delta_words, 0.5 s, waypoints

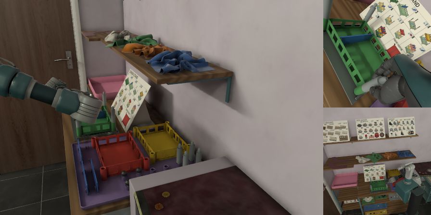R -435 551 1186, 1 100 2, 61 -2 79, 14, tips 14 33 124, 20 63 126, 4 61 126, -13 55 121, -28 57 109. Base. Camera 679, 0 38 92, 100 -1 0

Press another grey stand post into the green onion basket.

R down 5 near 1 tipaway 0 open 4t500497500i500502500m500502500r500503500l500503500 B500500500
